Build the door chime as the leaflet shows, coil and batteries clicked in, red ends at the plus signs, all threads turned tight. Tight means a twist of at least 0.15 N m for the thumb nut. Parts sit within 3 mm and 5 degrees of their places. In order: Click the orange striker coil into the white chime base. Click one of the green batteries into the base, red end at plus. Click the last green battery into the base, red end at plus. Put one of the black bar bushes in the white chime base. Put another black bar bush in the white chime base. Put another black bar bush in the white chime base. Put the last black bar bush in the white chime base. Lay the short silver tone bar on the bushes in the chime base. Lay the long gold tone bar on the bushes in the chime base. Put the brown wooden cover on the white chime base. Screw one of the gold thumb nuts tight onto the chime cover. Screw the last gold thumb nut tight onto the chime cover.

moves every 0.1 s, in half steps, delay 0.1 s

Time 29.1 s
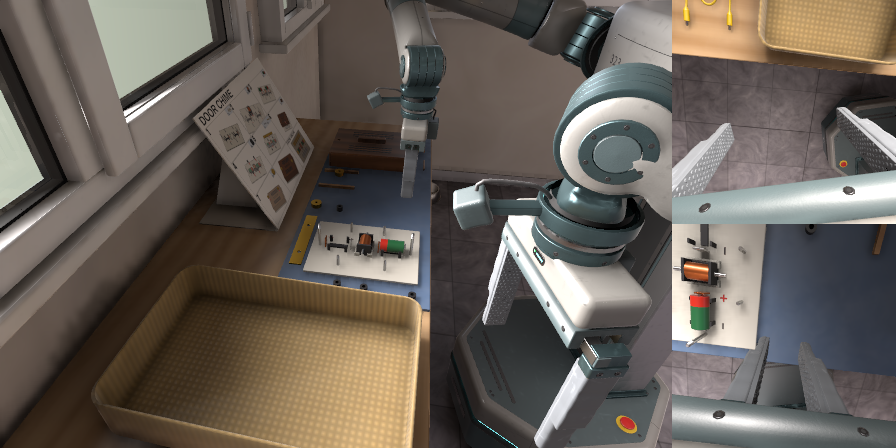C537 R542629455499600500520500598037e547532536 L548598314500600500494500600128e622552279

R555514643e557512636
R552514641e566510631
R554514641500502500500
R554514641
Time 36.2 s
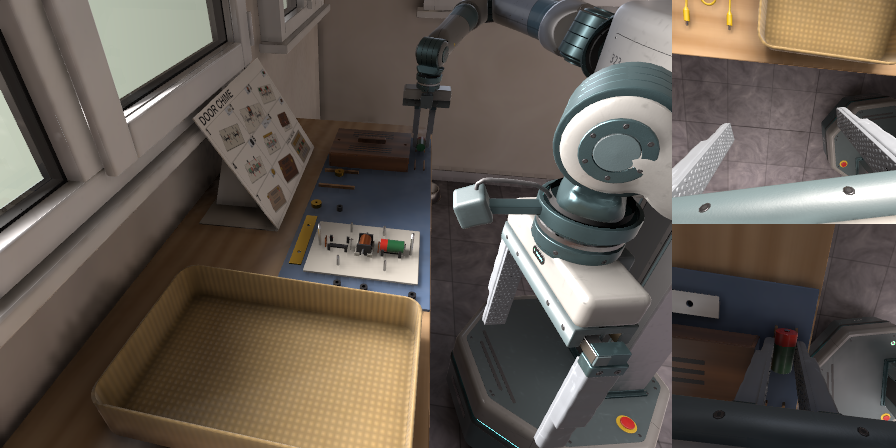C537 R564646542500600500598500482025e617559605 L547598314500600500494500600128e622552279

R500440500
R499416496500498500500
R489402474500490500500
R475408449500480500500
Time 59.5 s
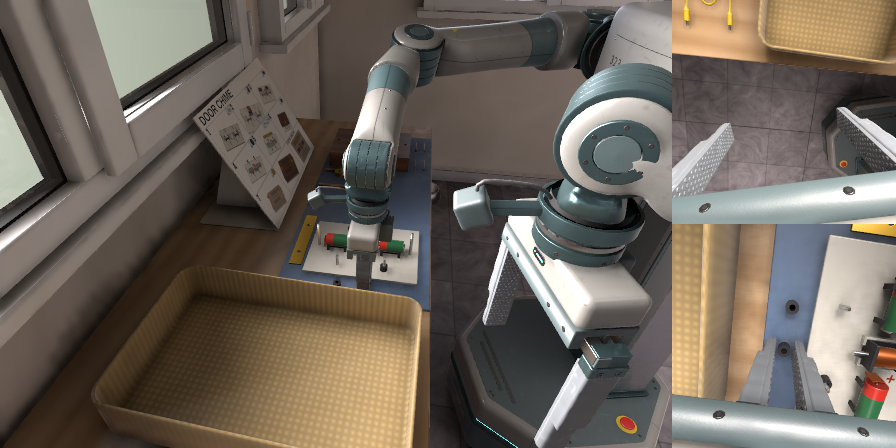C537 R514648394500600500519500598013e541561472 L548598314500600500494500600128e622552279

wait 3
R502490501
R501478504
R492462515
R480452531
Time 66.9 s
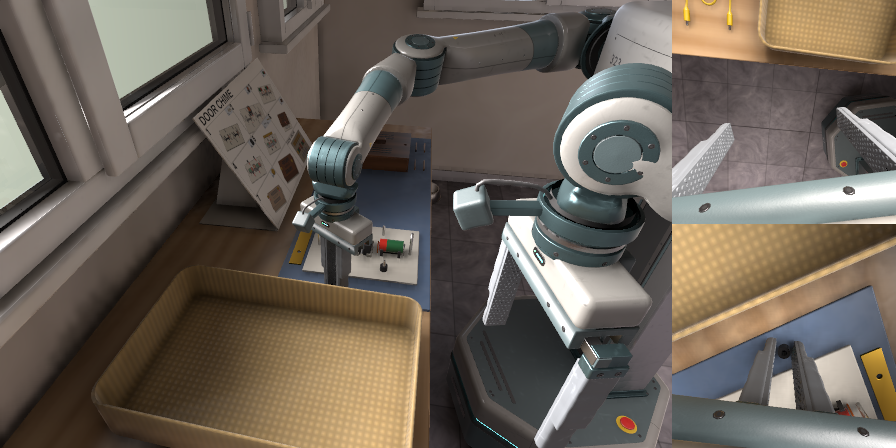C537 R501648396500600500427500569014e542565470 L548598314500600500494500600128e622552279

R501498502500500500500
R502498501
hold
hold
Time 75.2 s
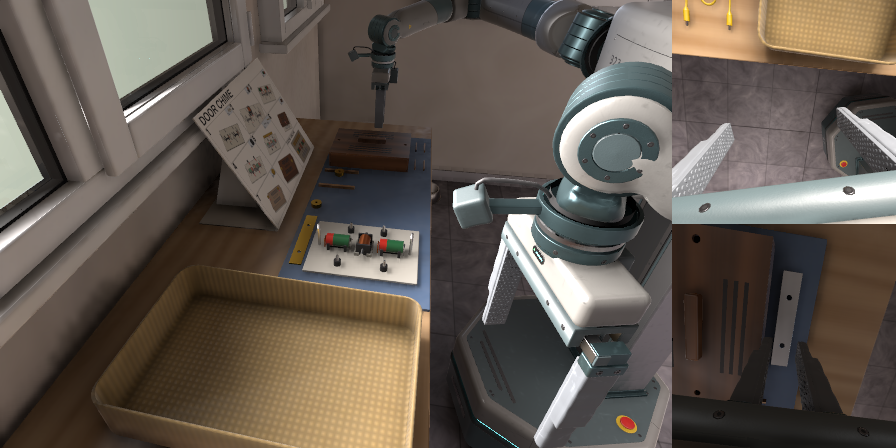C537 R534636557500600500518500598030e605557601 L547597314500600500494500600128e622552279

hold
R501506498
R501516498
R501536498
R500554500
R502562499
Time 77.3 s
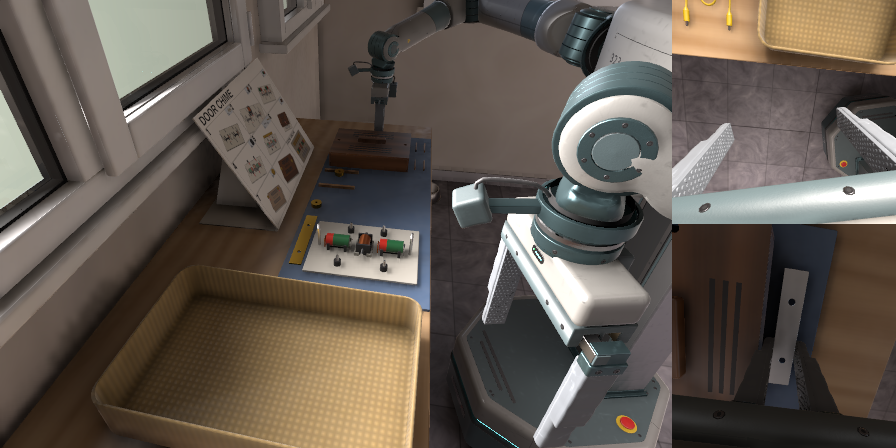C537 R533641557499600500518500598026e605557601 L547598314500600500494500600128e622552279

R499380467
R495410429
R493450394
R490486370e410472453
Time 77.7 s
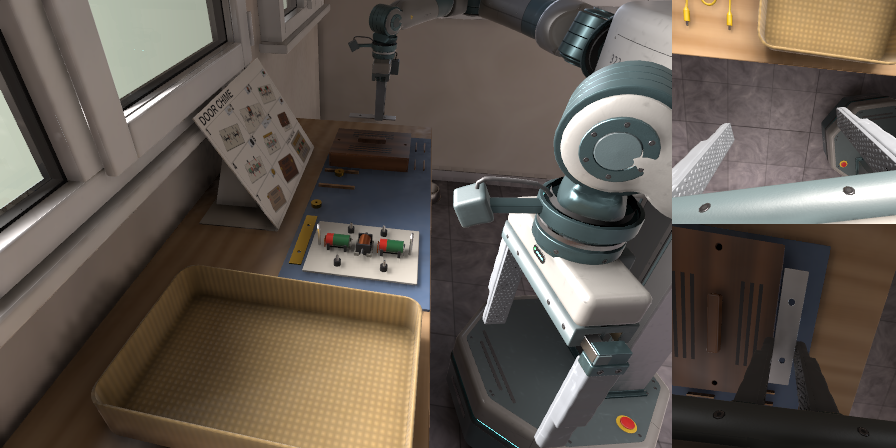C537 R533626550499600500518500598026e600553599 L548597314500600500494500600128e622552279

R491504357
R490512355
R492514355
R490514355
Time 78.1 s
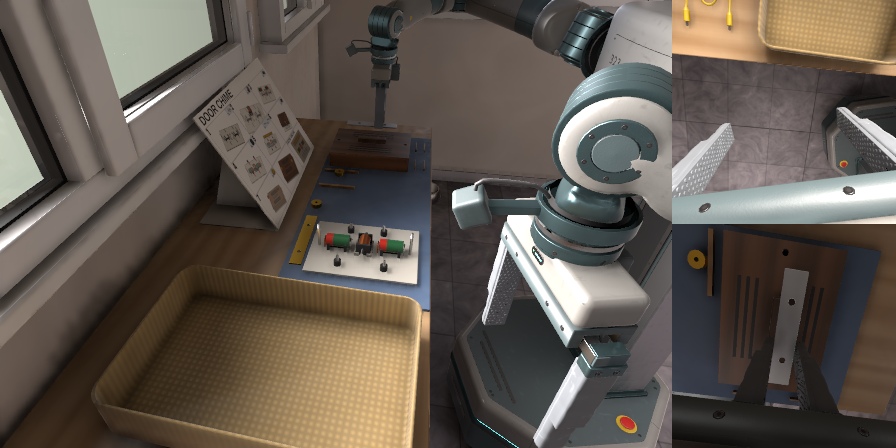C537 R531627525500600501518499598026e584549590 L547598314500600500494500600128e622552279

R490514355e394488411
R490514355e396488405
R490514353e398490396
R490514355e403498390
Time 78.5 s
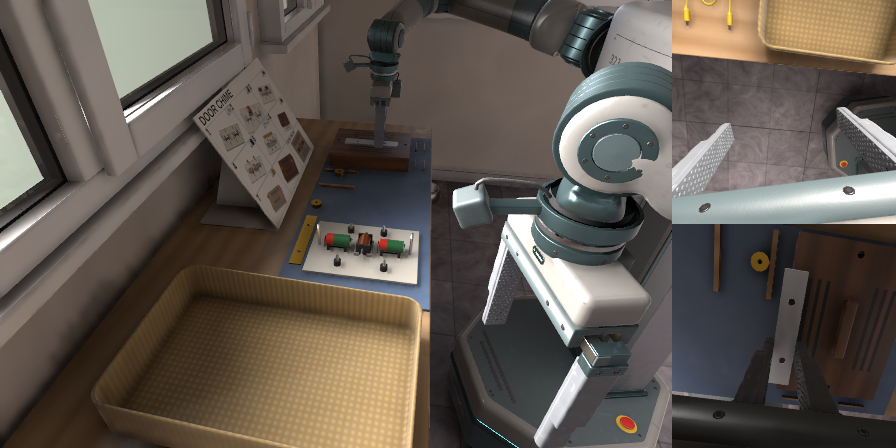C537 R529630501500600501518499598026e567547575 L547598314500600500494500600128e622552279

R490514355e410498388
R490514355498500501500e414504379
R489514356e422504377
R490514355e429506373
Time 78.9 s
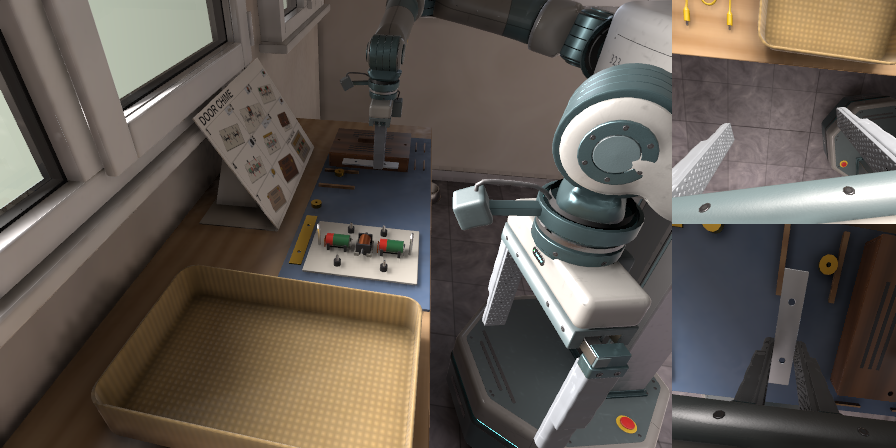C537 R527632477500600501518499598026e553547556 L547598314500600500494500600128e622552279

R490514355e436508368
R491514357
R490512360
R490512368
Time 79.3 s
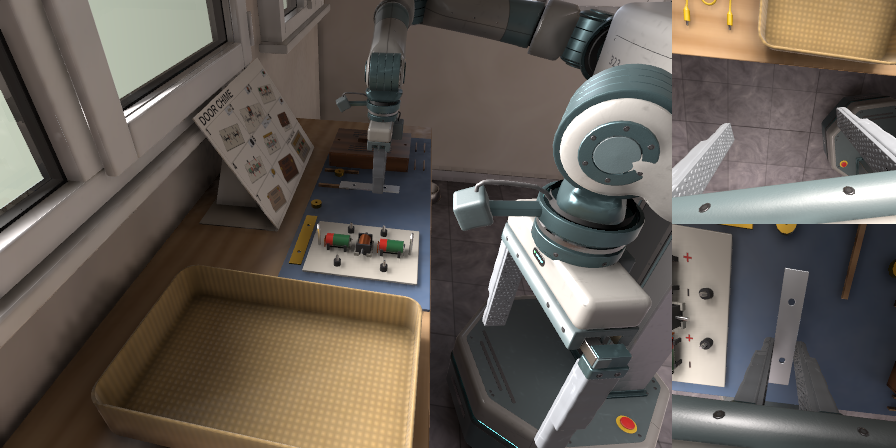C537 R525635454500600501518499598026e543548534 L547598314500600500494500600128e622552279

R492510382
R494508406
R498506432
R499502461
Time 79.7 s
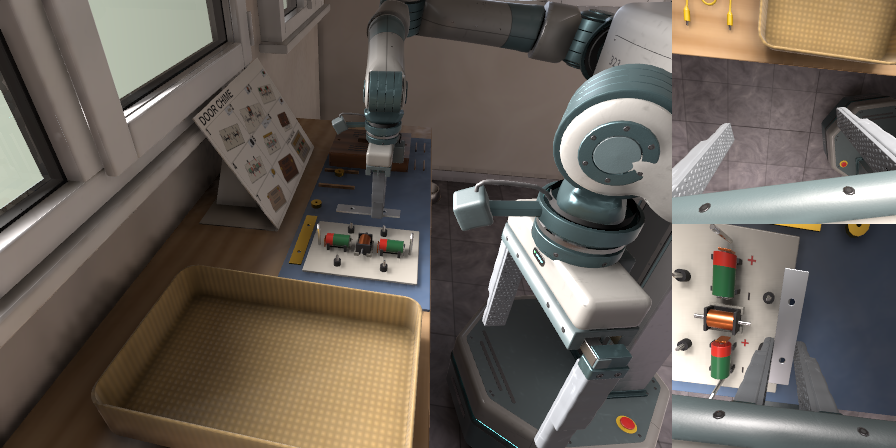C537 R523637438500600501518499598026e539551518 L547598314500600500494500600128e622552279

R499500482
hold
hold
hold
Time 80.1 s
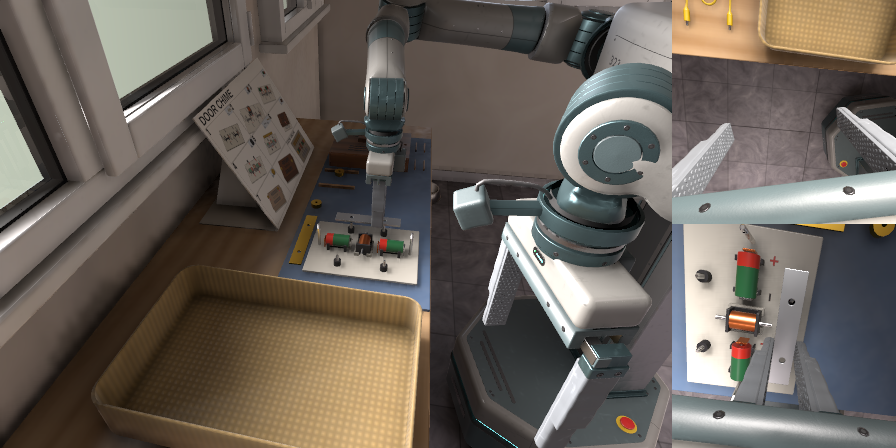C537 R523637434500600500518500598026e539551516 L547598314500600500494500600128e622552279

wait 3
R502496506
hold
hold
R502498501
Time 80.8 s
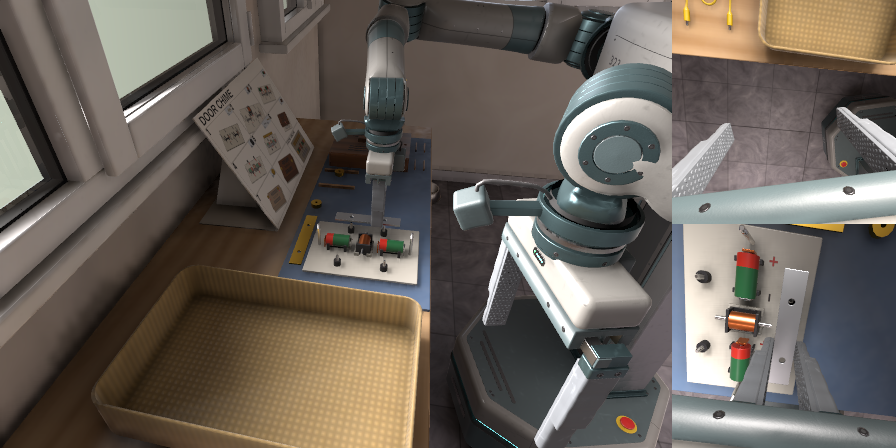C537 R523637435500600500518500598026e539551516 L547598314500600500494500600128e622552279

hold
hold
R501502502
R501506502
R501512502
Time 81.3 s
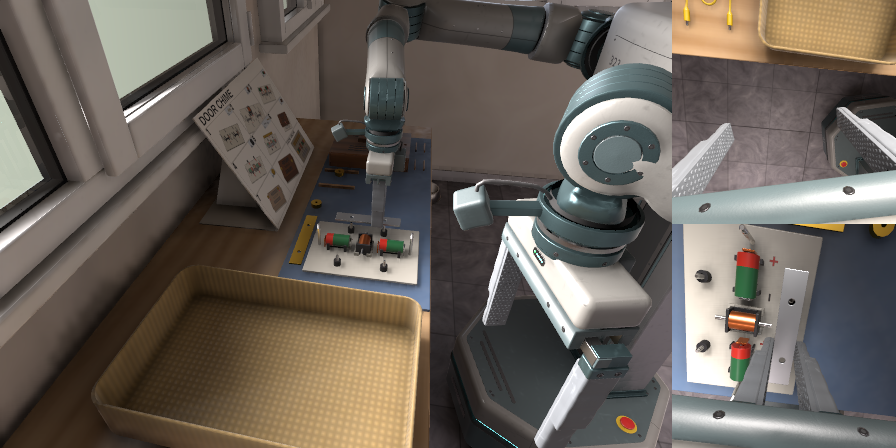C537 R523638434500600500518500598026e539551516 L548598314500600500494500600128e622552279

R502518501
R502524501
R503528503
hold
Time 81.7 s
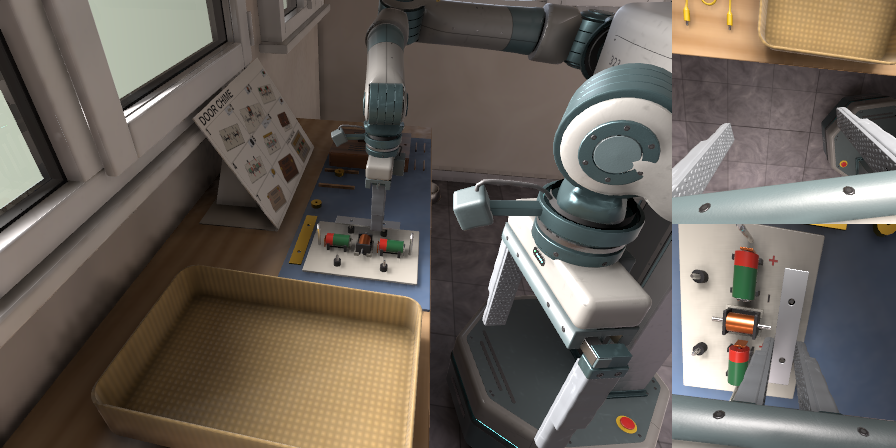C537 R523642434500600500518500598026e538554516 L547598314500600500494500600128e622552279

R501512502
R501502502
hold
hold
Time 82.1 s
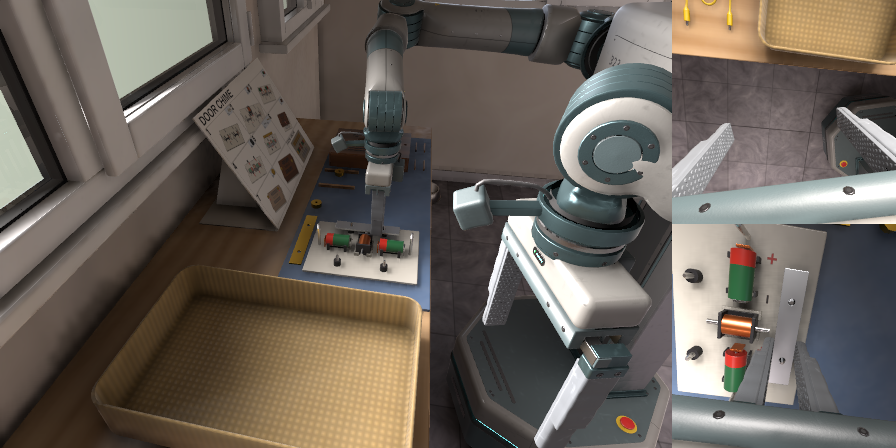C537 R523643435500600500518500598026e538555516 L547598314500600500494500600128e622552279

R502498501500500500512
hold
hold
hold
hold
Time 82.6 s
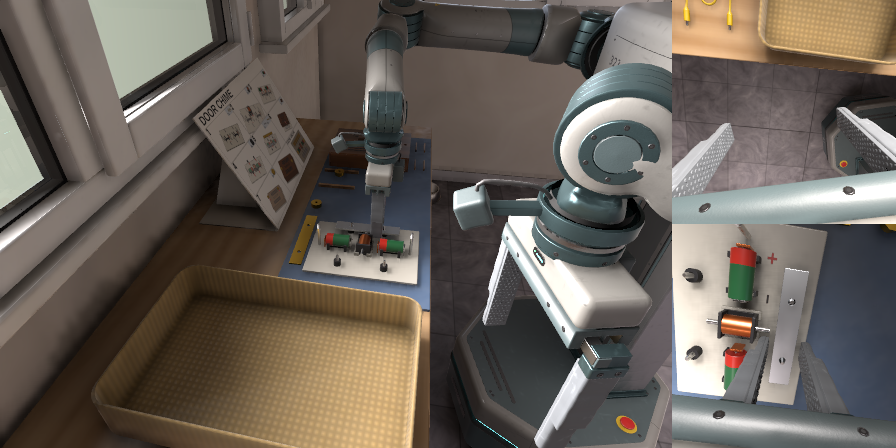C537 R523643434500600500518500598038e538555516 L547598314500600500494500600128e622552279

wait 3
R501486502
R501472502500498500500
R499448502500496500500e502468501
R495434505500490500500e504462505
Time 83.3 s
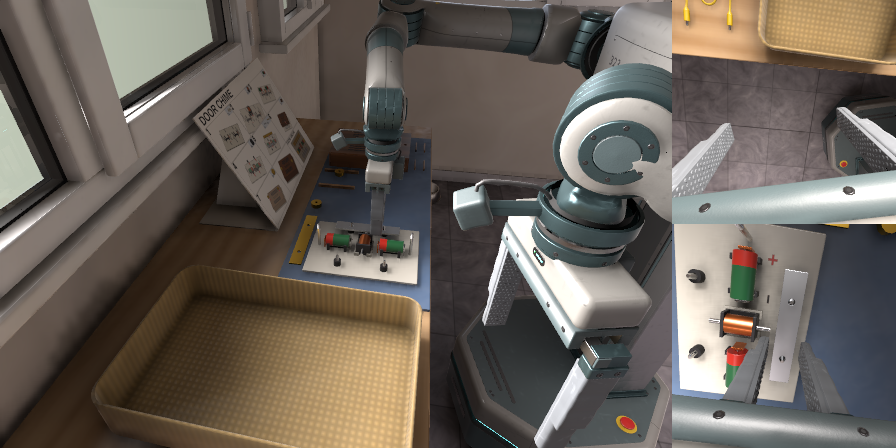C537 R523639435500600500516500599038e538553516 L547598314500600500494500600128e622552279

R486440508500480500500e504468507
R475460513500466500500e503480503
R467482516499458498500e501500504
R461496517500452500492e500512506
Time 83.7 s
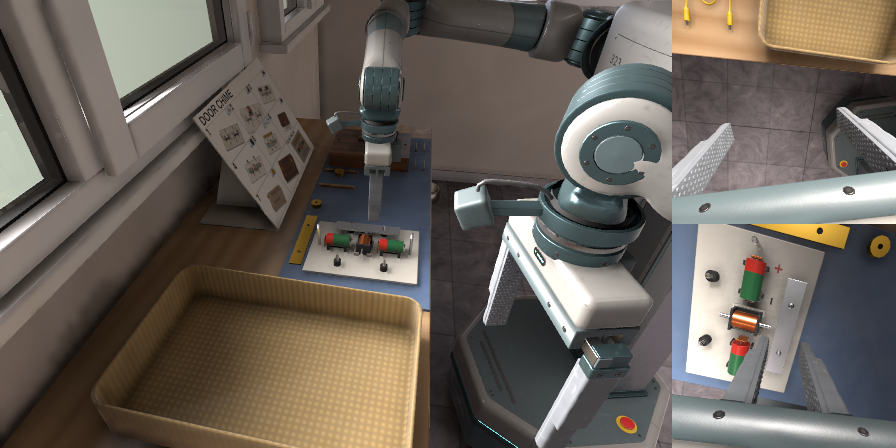C537 R519632436500600500502500600038e539548517 L548598314500600500494500600128e622552279

R461504517500452500500e499514504
R464508519500452500500
R462510519500452500500
R461510517500452500500
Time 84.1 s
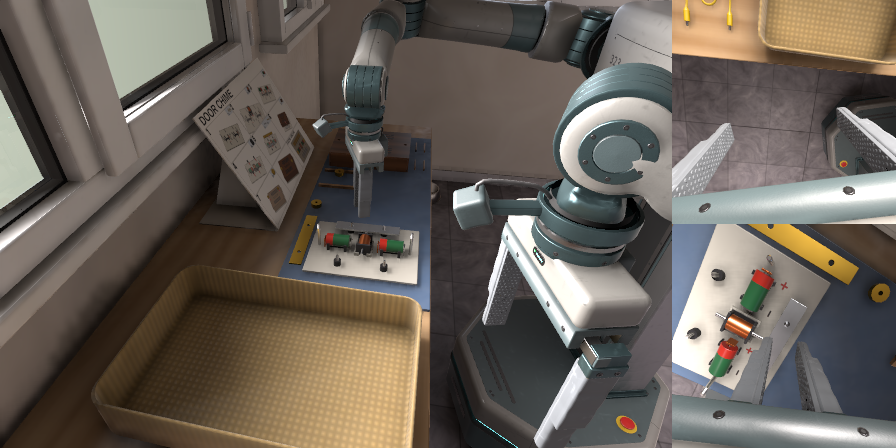C537 R512634439501600500472500596030e539550518 L548598314500600500494500600128e622552279

R461510517498450501500
R461510517499450502500
R461510517499452502500
R461510517501452502500
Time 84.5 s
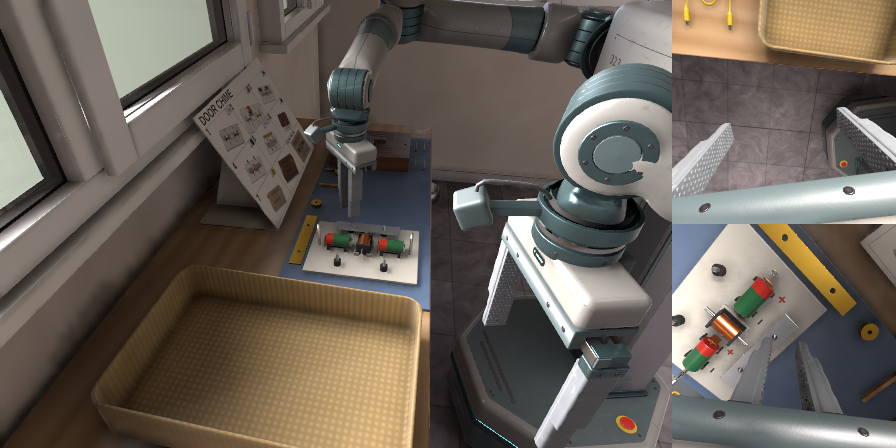C537 R506635441500600500449500586030e539553519 L547598314500600500494500600128e622552279

R461510517500452500500
R463508517500450500500
R461508517500452500500
R461508517500452500500
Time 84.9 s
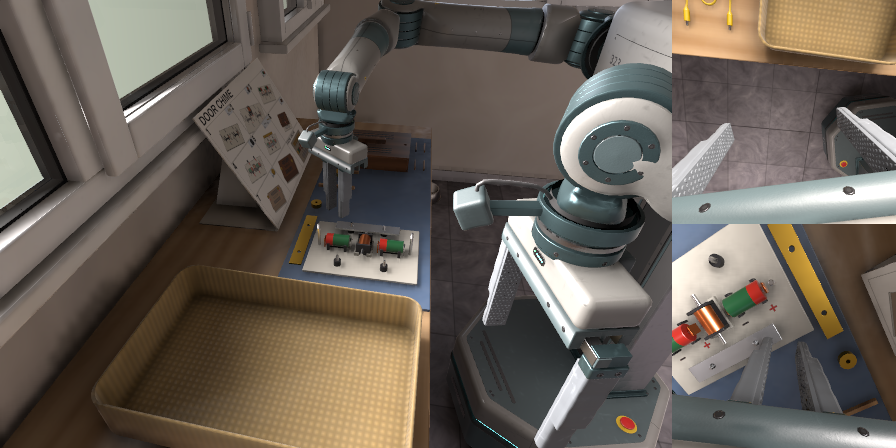C537 R500637444500600500428500569030e539555518 L547598314500600500494500600128e622552279

R461510517500452500500
R463510517499450502500
R464510519499450502500
R462510519499450502500
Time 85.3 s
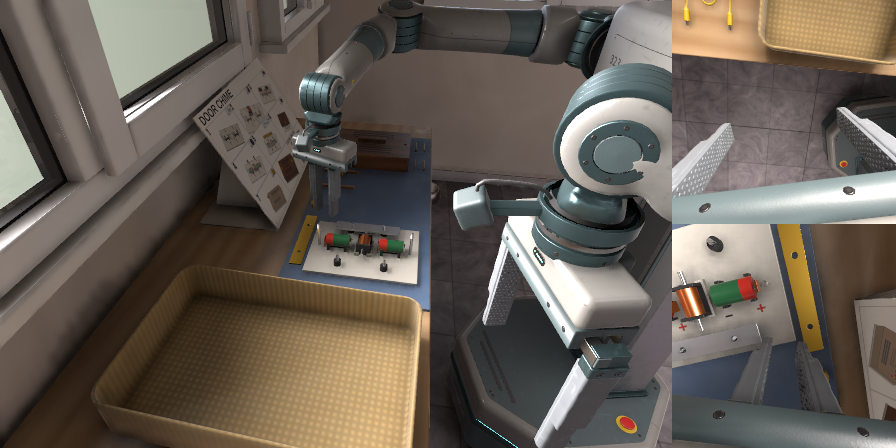C537 R493639446500600500410500544030e538558518 L547598314500600500494500600128e622552279

R462510519500452500500
R463514517500454500500
R470520513500462500500
R480524510501474502500
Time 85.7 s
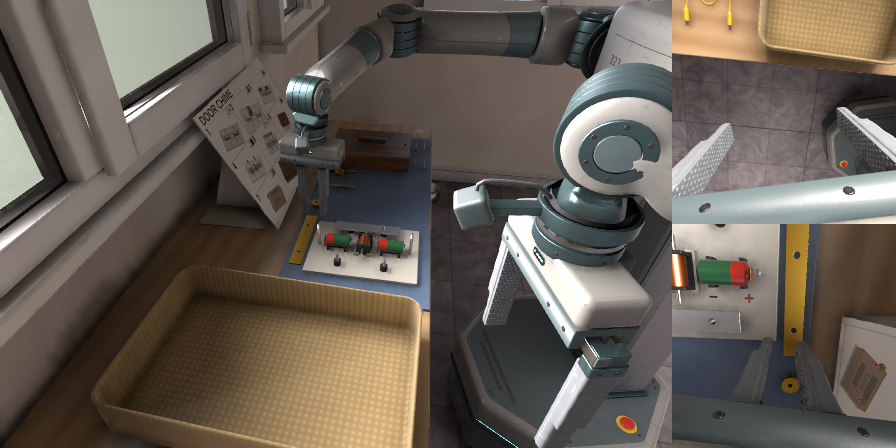C537 R487642448501600500403501523030e538560516 L547598314500600500494500600128e622552279

R490518507501486502500
hold
hold
hold
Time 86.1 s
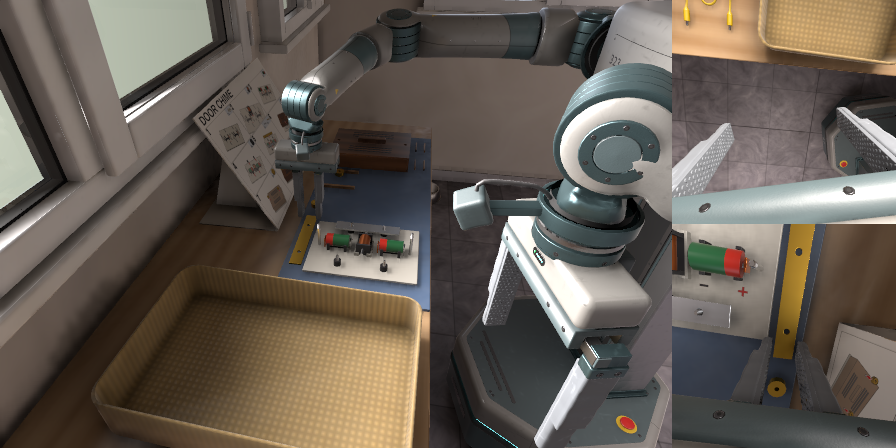C537 R486644449500600500401500517030e538562515 L548598314500600500494500600128e622552279

hold
R504500513500500500508
R504502522
R502504522
R502508514
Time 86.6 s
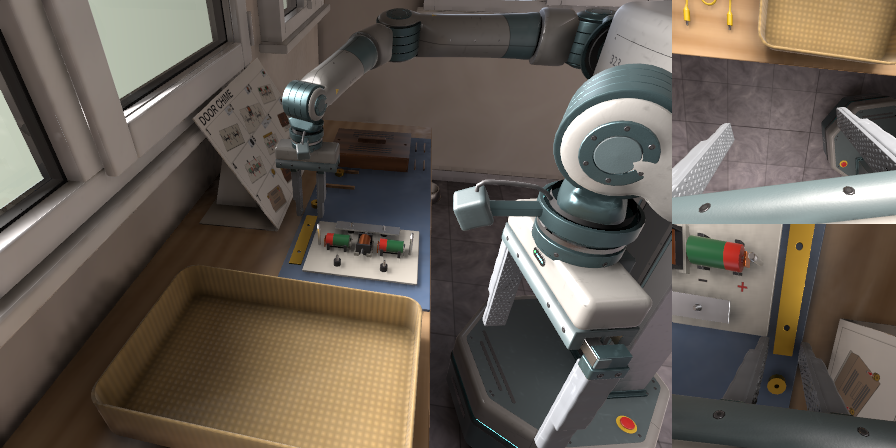C537 R486645451500600500401500517038e538562517 L548598314500600500494500600128e622552279

R502512506
R503516503
R502518501
R502516501
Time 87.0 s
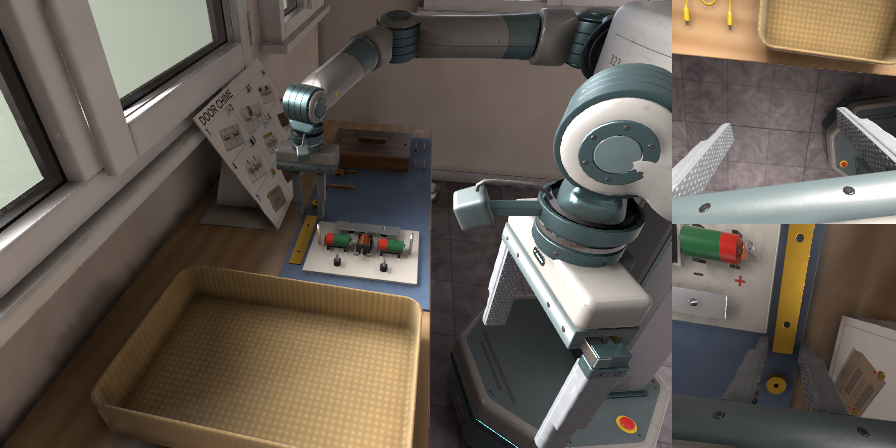C537 R486647452500600500401500517038e538564518 L547598314500600500494500600128e622552279

R502510501
hold
hold
R502498501498500501463
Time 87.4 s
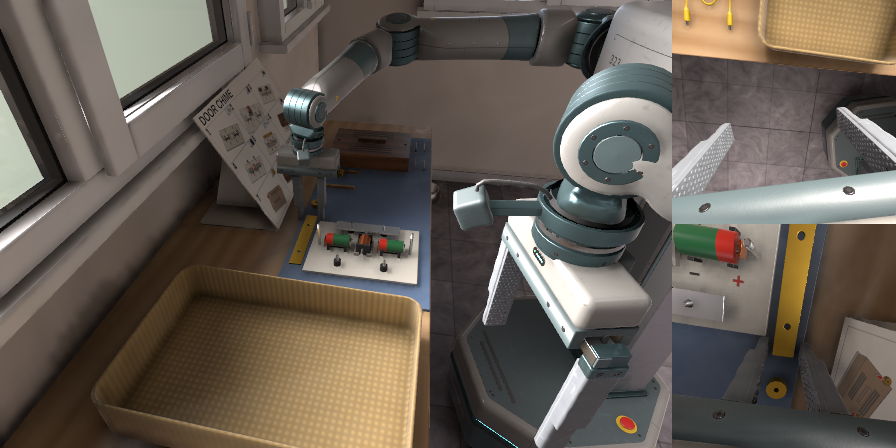C537 R486649452500600500401500517038e538565517 L547598314500600500494500600128e622552279

hold
hold
hold
R501498502500500500500
hold
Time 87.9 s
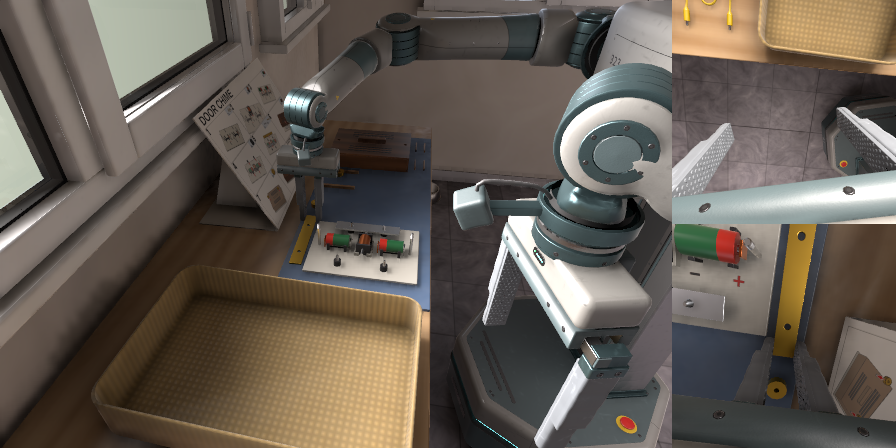C537 R486649452500600500401500517025e538565518 L547598314500600500494500600128e622552279

hold
hold
R501492502
R501484502
R497470503
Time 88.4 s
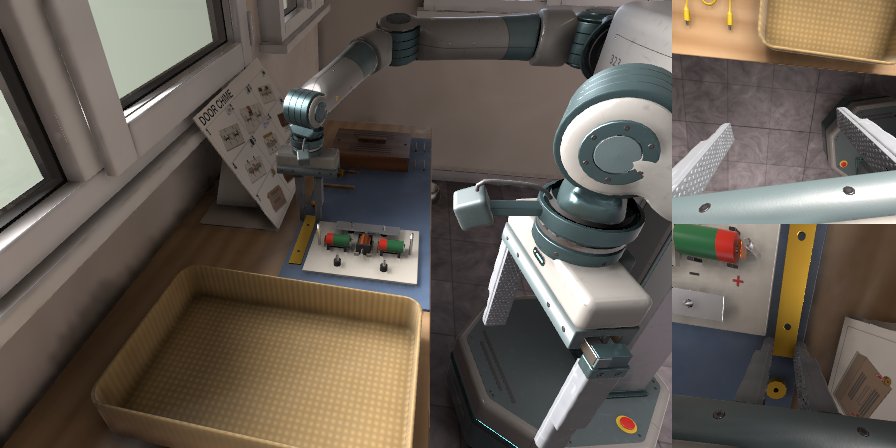C537 R486648452500600500401500517025e538564517 L547598314500600500494500600128e622552279

R495458504
R495458504
R497466503
R499478502
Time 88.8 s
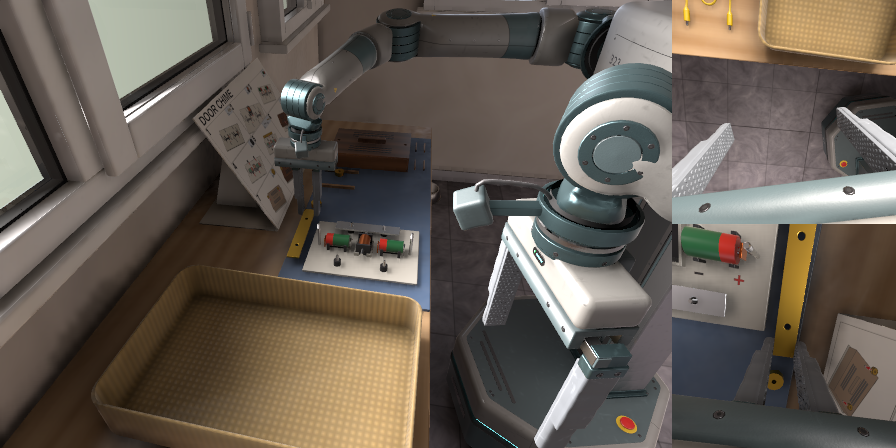C537 R485642452500600500401500517025e538561518 L548598314500600500494500600128e622552279

hold
hold
hold
hold
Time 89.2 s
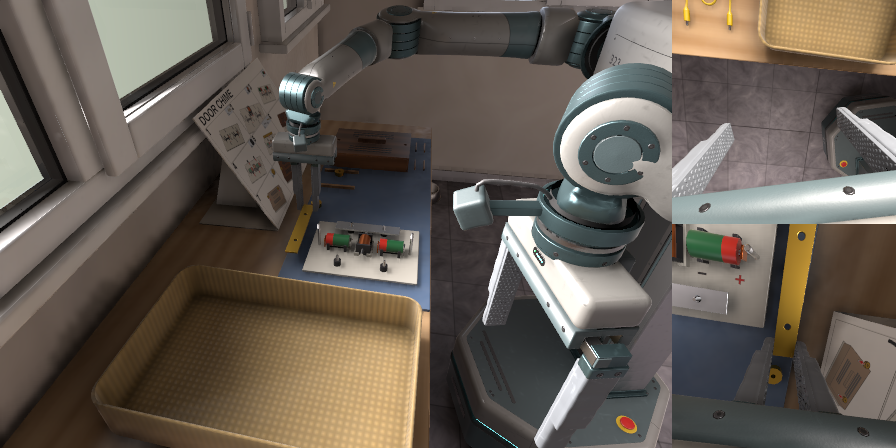C537 R484641452500600500401500517025e538561518 L547598314500600500494500600128e622552279

R502484499
R502470499
R503446497498496501500
R504430493498490501500
R507434481498476501500
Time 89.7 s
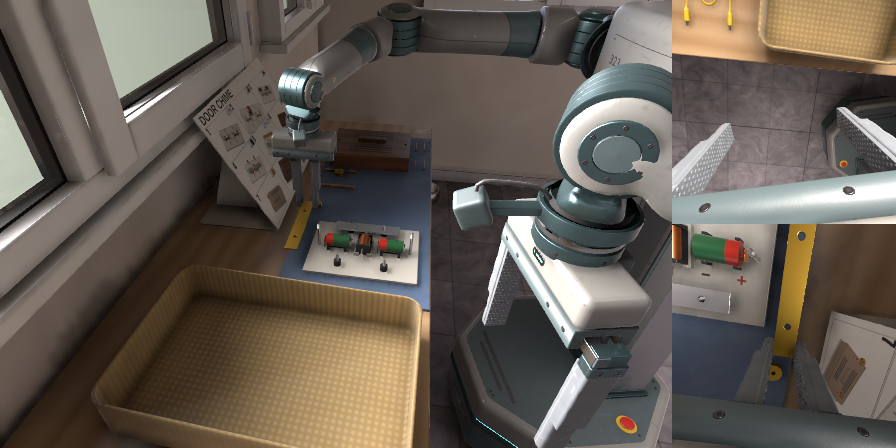C537 R484636452500600500401500516025e538557518 L547598314500600500494500600128e622552279

R510450470500464500500
R512472461500456500500
R513484457500454500500e494492458
R511492457498452501500
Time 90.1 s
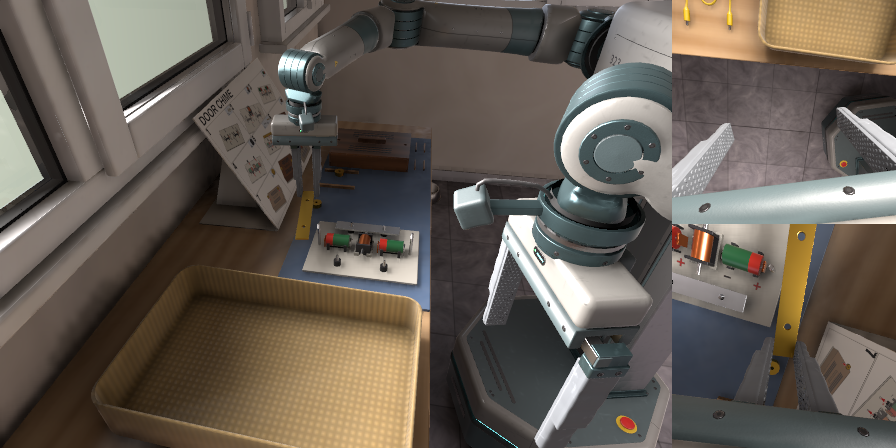C537 R486629446500600500400500493025e538554514 L547598314500600500494500600128e622552279

R513494457498452501500
R513496457498450501500
R513496457498450501500
R512496455500450500500
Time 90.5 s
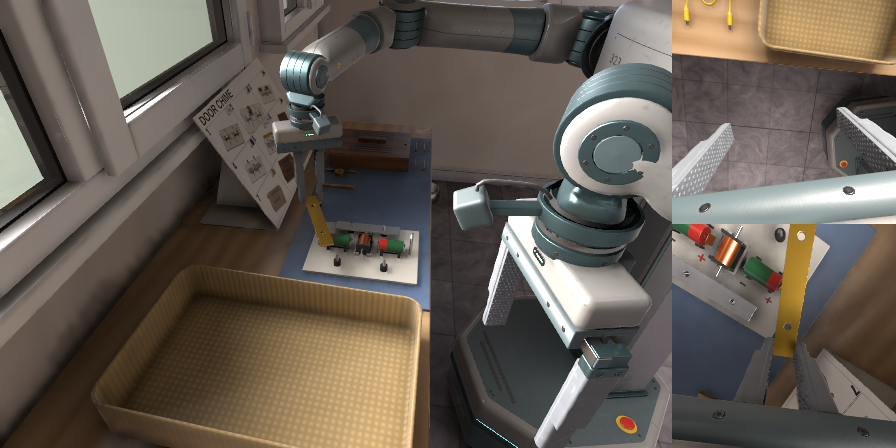C537 R487628440500600500405500469025e538554508 L547598314500600500494500600128e622551279

R513496457500452500500
R514496454500452500500
R513496457498452501500
R513496457498450501500
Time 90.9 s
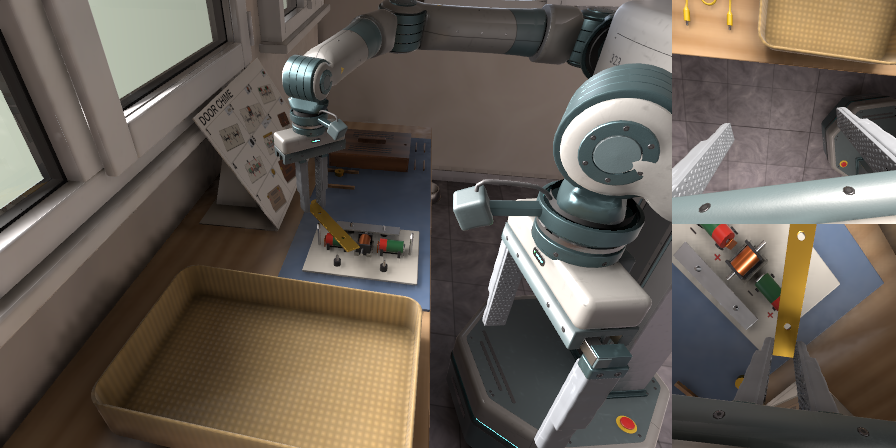C537 R489628431500600500419500442025e537554502 L547598314500600500494500600128e622551279

R513496457498450501500
R513496457500450500500
R514496454500452500500
R513496457500452500500
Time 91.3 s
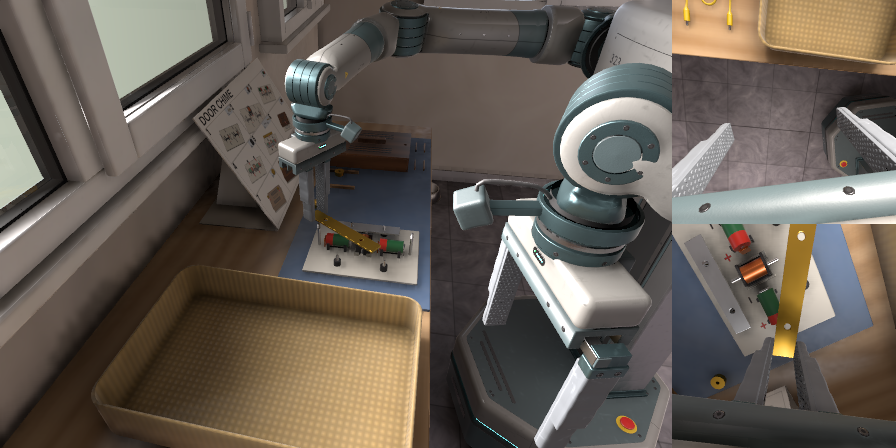C537 R491628425500600500436500423025e537555496 L547598314500600500494500600128e622551279

R515498456498452501500
R513502459498452501500
R513510457499452498500
R511526459499454498500
